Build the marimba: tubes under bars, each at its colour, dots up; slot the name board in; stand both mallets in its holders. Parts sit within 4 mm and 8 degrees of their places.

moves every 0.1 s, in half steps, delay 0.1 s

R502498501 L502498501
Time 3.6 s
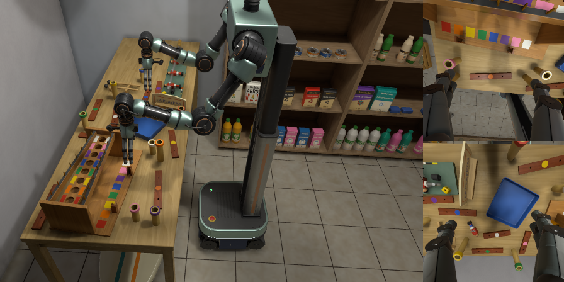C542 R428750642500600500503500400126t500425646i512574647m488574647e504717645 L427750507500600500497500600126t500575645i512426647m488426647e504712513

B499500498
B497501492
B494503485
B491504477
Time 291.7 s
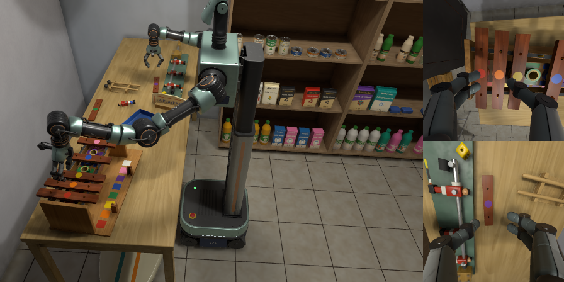C542 R421778730494600504401494489047t500467645i512531647m488532647e504731726 L371743466486599493512509599045t500532645i512469646m488470646e448717496

R507596538495506493500 L498482495499500506500
R506576528497504496500
R503554515 L503498499
R504534505
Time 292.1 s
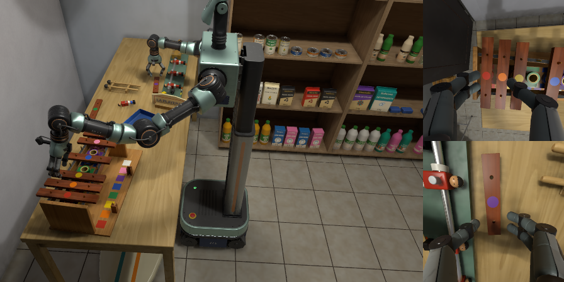C542 R422797737500600500400500493047t500467645i512531647m488532647e500740719 L369739465480598491511512599045t500532645i512469646m488469646e448716495

R503514499
R503502499
hold
hold
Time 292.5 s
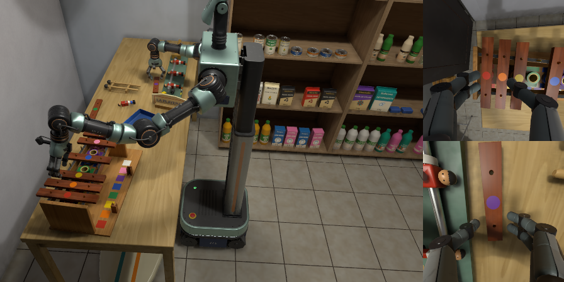C542 R423804739500600500400500494047t500467645i512531647m488532647e500742717 L369739465481598491511511599045t500532645i512469646m488469646e448716495

hold
R503514499
R503532499t500504500i500496500m500496500
R501534498t500505500i500495500m500495500
R500526500t500505500i500495500m500495500
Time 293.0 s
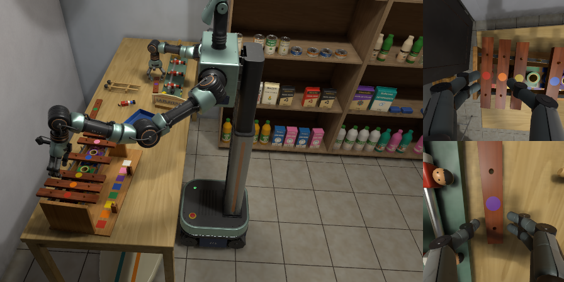C542 R423807739500600500400500494046t500468645i512531647m488531647e499744715 L369739465481598491511511599045t500532645i512469646m488469646e448716496

R502516501t500505500i500495500m500495500
R502504501t500505500i500495500m500495500
R503500499t500505500i500495500m500495500
Rt500501500i500499500m500495500
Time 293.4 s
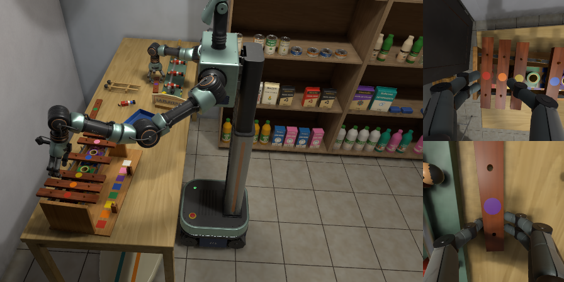C542 R422811739500600500400500494034t500474646i512525647m488525647e498745714 L369739465481598491511511599045t500532645i512469646m488469646e448716496

Rt500504499i500497499m500497499
Rt500511496i500491497m500492497
Rt500519493i500486496m500487496
Rt500519493i500486496m500487496
R503496499i500486496m500486496
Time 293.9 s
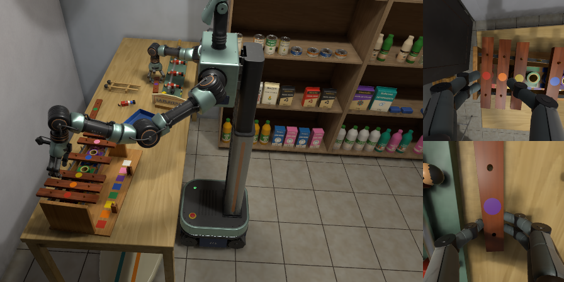C542 R423811739500600500400500494031t500476645i512524646m488524646e498745714 L369739465481598491511511599045t500532645i512469646m488469646e448716496

R503484499
R502468501
R504444500
R506428497500498500500
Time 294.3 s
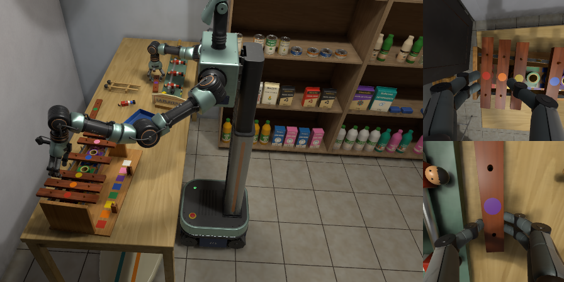C542 R423809739500600500400500494031t500476645i512524646m488523646e499744715 L369739465481598491511511599045t500532645i512469646m488469646e448716496

R506428497
R505438498500500500500
R503454499
R503470499
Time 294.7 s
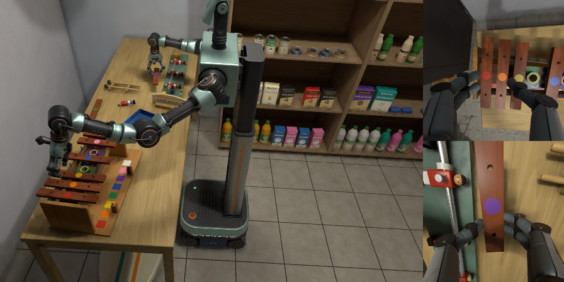C542 R423793738500600501400500493030t500476645i512523646m488523646e502738721 L370739465481598491511511599045t500532645i512469646m488469646e448716495

R503484499
hold
hold
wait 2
B500500501
